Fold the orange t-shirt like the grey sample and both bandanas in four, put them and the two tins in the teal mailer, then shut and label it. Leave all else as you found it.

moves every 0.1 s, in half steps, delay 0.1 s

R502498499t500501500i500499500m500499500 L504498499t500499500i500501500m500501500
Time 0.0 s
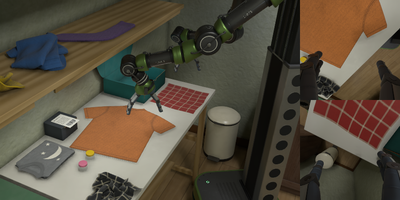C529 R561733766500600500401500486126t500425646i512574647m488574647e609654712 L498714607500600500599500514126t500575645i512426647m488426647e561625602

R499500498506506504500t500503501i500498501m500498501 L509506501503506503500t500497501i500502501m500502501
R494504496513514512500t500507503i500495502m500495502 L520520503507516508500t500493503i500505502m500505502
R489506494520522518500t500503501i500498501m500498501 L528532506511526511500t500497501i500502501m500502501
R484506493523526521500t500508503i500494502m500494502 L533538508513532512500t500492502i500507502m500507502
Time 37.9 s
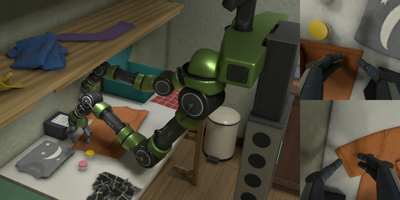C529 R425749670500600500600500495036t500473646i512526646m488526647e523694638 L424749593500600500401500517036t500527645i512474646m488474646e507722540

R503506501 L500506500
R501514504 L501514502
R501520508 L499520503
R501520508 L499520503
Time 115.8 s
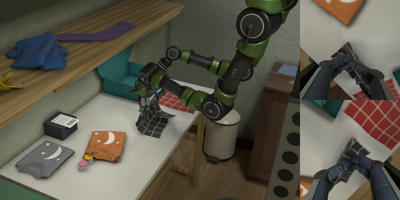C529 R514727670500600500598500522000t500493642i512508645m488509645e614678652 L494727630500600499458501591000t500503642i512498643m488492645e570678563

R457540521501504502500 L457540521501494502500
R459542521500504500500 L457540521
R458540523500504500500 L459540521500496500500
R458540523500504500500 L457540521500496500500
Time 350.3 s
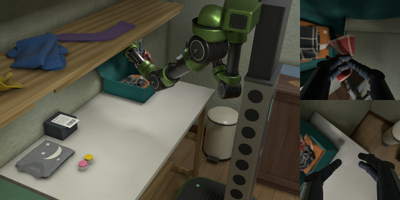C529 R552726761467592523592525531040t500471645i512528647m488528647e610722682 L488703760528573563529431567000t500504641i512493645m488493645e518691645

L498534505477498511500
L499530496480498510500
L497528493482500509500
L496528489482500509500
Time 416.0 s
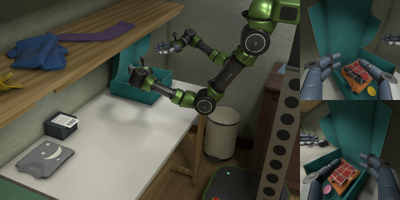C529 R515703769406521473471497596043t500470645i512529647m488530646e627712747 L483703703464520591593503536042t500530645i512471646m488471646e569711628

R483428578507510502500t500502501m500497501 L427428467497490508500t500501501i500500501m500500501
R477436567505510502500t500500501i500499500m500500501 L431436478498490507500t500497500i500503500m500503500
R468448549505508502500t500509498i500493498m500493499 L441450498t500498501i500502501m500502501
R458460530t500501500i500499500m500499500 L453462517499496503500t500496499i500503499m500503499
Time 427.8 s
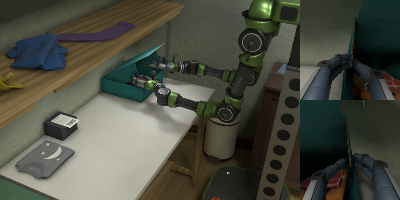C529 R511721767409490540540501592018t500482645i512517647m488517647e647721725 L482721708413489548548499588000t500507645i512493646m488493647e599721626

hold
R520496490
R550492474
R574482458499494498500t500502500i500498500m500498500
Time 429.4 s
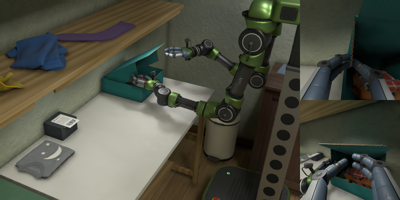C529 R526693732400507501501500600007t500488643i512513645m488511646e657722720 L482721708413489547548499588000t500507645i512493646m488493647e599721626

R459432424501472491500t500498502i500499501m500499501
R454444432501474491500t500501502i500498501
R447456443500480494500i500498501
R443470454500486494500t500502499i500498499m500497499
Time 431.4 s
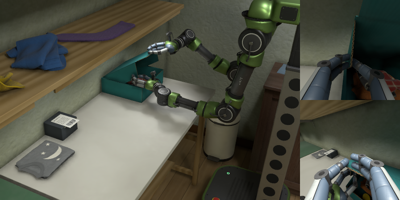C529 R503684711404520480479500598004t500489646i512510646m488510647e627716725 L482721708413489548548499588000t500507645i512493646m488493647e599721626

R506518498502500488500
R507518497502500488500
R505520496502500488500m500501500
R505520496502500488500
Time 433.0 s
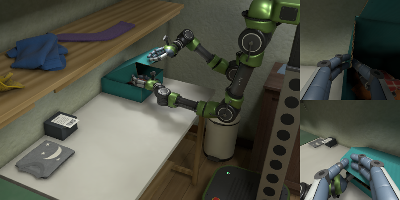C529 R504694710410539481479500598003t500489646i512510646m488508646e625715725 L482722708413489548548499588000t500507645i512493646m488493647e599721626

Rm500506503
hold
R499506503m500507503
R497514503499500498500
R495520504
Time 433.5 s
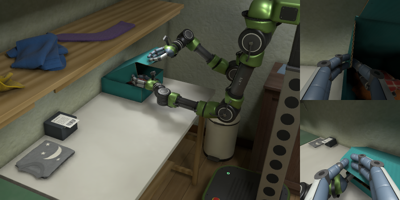C529 R504694710410539481479500598003t500489646i512510646m488509646e625715725 L482722708413489548548499588000t500507645i512493646m488493647e599721626

R495524504500500496500
R493526505m500508502
R491526506
R491524506
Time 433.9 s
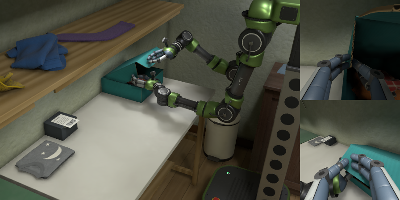C529 R503698711411541481479500598003t500489646i512510646m488509646e625715725 L482722708413489548548499588000t500507645i512493646m488493647e599721626

R490524506m500508503
R490522508
R488520509499502503500
R487520510 Lt500486494i500508498m500520489
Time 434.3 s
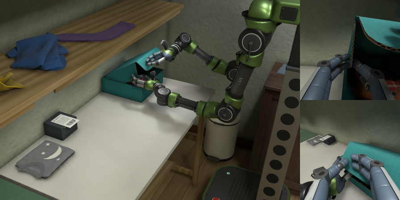C529 R502701711411541481479500598004t500489646i512510646m488510646e625715725 L482722708413489548548499588000t500507645i512493646m488493647e599721626

R487518510
R487518510499500503500
R486516508500500504500
R486516508
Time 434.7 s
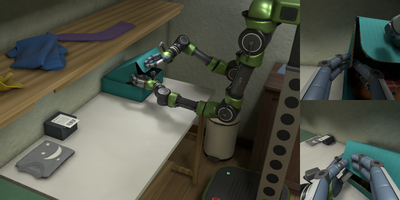C529 R499704713410539481479500598004t500489646i512510646m488511647e624715725 L482722708413489548548499588000t500508645i512493646m488493647e599721626

R486514508
R488512509499500503500
R488510509500500504500
R488508509m500505502
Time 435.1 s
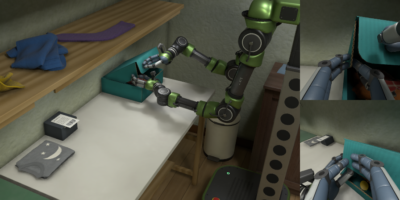C529 R497706714409538481479500598004t500489646i512510646m488511647e624715726 L482722708413489548548499588000t500508645i512493646m488493647e599721626

R488508507
R490506506499500503500
R493504505m500505502
hold
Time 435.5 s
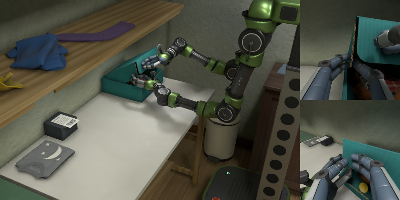C529 R495707714409536481479500598004t500489646i512510646m488511647e623714726 L482722708413489548548499588000t500508645i512493646m488493647e599721626

hold
Rm500505502
Rm500504502
hold
R507492497
R515484494
R522476489501500497500
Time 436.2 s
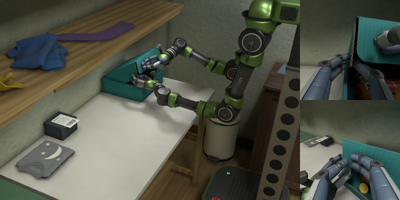C529 R495707715409536481479500598004t500489646i512509646m488510647e623714726 L482721708413489548548499588000t500508645i512493646m488493647e599721626

R523470489m500504501
R520466492
R517464495
R515462500
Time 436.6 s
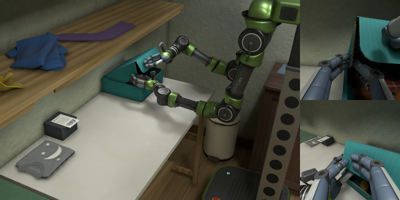C529 R499704713409538481479500598004t500489646i512510646m488511647e625715726 L482721708413489548548499588000t500508645i512493646m488493647e599721626

R513460506
R510462515m500502500
R508462525
R505466539m500499500
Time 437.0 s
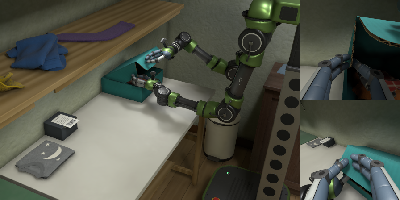C529 R501698714409537481479500598005t500489646i512510646m488513648e624715726 L482721708413489548548499588000t500508645i512493646m488493647e599721626

R503468551m500498499
R495474564500502500500m500497499
R488480578500504500500
R483488586500506500500
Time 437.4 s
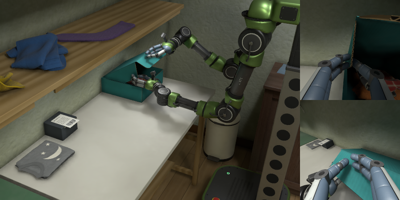C529 R501692721409537481479500598005t500489646i512510646m488511647e621713729 L482721708413489548548499588000t500508645i512493646m488493647e599721626

R482494589500506500500
R486502583501506497500
R491506570502504495500
R498510555502504493500
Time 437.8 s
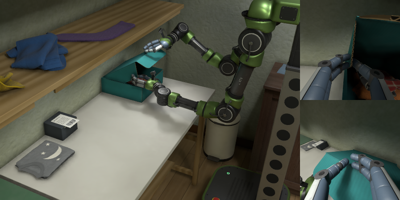C529 R497691736409538484482500598004t500489646i512510646m488510647e617710735 L482721708413489548548499588000t500508645i512493646m488493647e599721626

R504510542501504491500
R507512529501502491500
R507510519501502491500
R506508510501500491500
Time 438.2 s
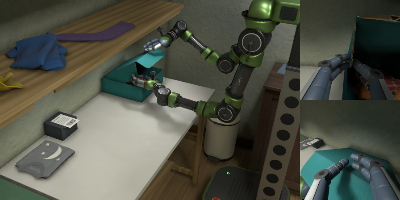C529 R497694744410542485484500599004t500489646i512510646m488510647e615709738 L482721708413489548548499588000t500508645i512493646m488493647e599721626

R506508504503500490500
hold
R503502501
hold
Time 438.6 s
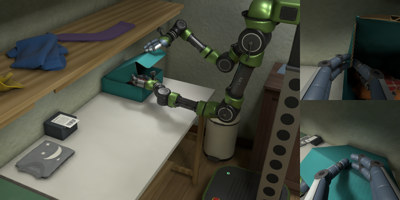C529 R498695745413547486484500599004t500489646i512510646m488510647e614708739 L482721708413489548548499588000t500508645i512493646m488493647e599721626

hold
Lt500492496i500504498m500511494
Lt500499500i500501500m500501500
Lt500501500i500499500m500499500
Lt500503500i500497500m500498500
L502498499t500503500i500496500m500497500
Lt500505500i500494500m500495500
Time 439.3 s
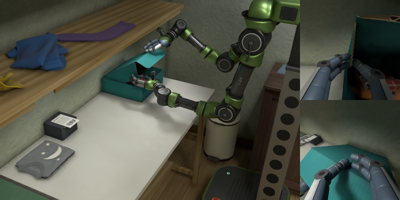C529 R498695745413547486484500599004t500489646i512510646m488510646e614708739 L482722708413489548548499588003t500511646i512491646m488491647e599721626

Li500496500
hold
Li500499500
hold
Lt500505499i500494500m500495499
hold
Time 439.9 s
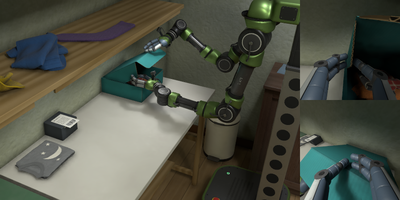C529 R498695745413547486484500599004t500489646i512510646m488510646e614708739 L482722708413489548548499588012t500515646i512487647m488486647e599721626

Lt500504500m500496500
Li500498500
L520498490
L555500472
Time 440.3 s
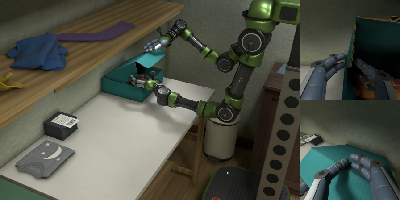C529 R498695745413547486484500599004t500489646i512510646m488510646e614708739 L482722708413489548548499588021t500520645i512481647m488482646e599721626

Rm500499501 L585500460497502499500t500499500i500501500m500501500
L591498459497506497500
L586496466495510493500t500498500m500502500
L577496472493512492500t500495498i500504499m500504499
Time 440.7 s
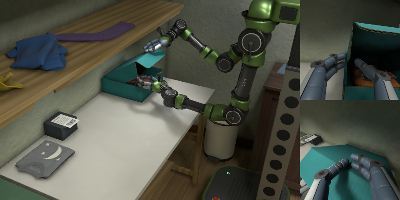C529 R498695745413547486484500599004t500489646i512510646m488510647e614708739 L493722703413491549549499587021t500519646i512481647m488482647e609722621

R502502499m500499499 L571490483491516488500t500498500i500501500m500501500
R507508495500500496500 L567474501487524484500t500495499i500504499m500504499
R512516493502500493500 L566458515483528479500t500500501i500501500m500502500
R514520492501500491500 L569448522480532476500t500496500i500504500m500504500
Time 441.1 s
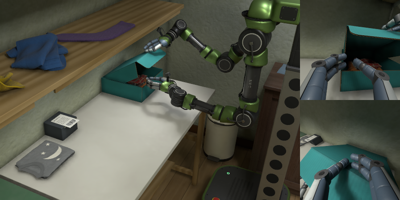C529 R498696745413547486484500599004t500489646i512510646m488510647e614708739 L505720700418499557557500582015t500516645i512484646m488484646e619722616

R514522492501500491500m500499499 L564448526478530477500t500497501m500504501
R514522492501500491500 L549454537479528478500i500504500m500503500
R514524492502500488500 L530460548479524480500t500499500i500500501m500501500
R514526492502500488500 L513464559479522480500t500495498i500504499m500504498
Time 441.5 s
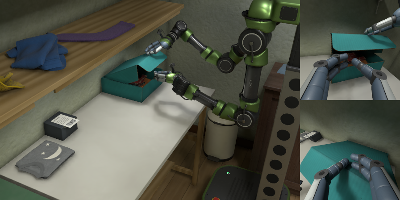C529 R500699744416552486484500599004t500489646i512510646m488510647e615709738 L515713705429516569570500572007t500512646i512487646m488489647e618722616

R512522493502500488500 L499470556483518483500t500499500i500502500m500501500
R509514494m500499499 L487482542t500498499i500502499m500502499
L481494527494506496500t500495498i500503499m500504499
L479500517t500501501i500500501m500500501
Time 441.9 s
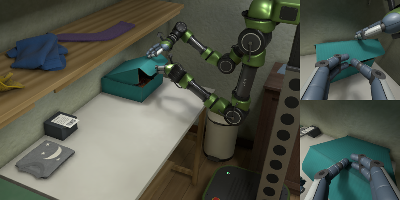C529 R502703743419557487484500599004t500489646i512510646m488510647e616709737 L516708714439530573577500564003t500510645i512490646m488490646e607722622

L483500511500502500500i500500501
L490500506
Lm500499500
Rm500498500 Lt500501500
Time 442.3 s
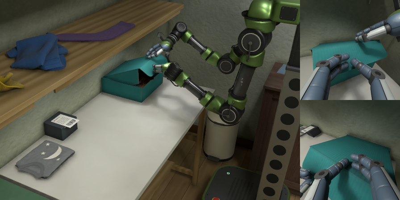C529 R502704743419557487484500599004t500489646i512510646m488511646e616709737 L513709717440531574578500563003t500510646i512490647m488491647e603722624

hold
hold
L496506501
L493514503
L489520504
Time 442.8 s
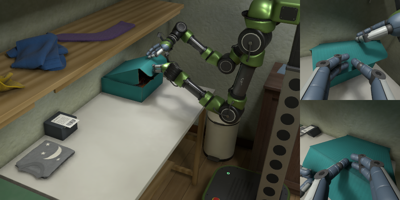C529 R502704743419557487484500599004t500489646i512510646m488510647e616709737 L512709717440531574578500563004t500511646i512490647m488490647e602722625

L487520505
L486518508
L486516508501500502500
L486514508m500499501
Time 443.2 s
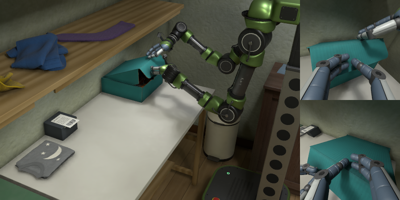C529 R502704743419557487484500599004t500489646i512510646m488510647e616709737 L510712718440531574578500563003t500511646i512490647m488491646e601721625

L484514508503500503500m500498501
R502500499m500499499 L484514508
L483514507505500502500
R504502499 L485512506506500504500m500497501
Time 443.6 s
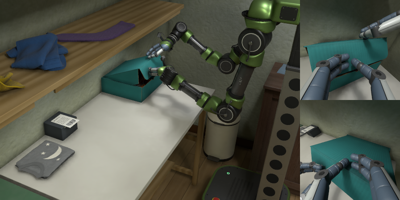C529 R502704743419557487484500599004t500489646i512510646m488509646e616709737 L507715719440529575578500563003t500511646i512490647m488491646e600721626

R504502499499500498500 L486512508
R504502499 L488510507504500505500m500496502
R504504499501500497500 L488510507504500505500
R504504499501500497500 L490508506506500504500m500495502
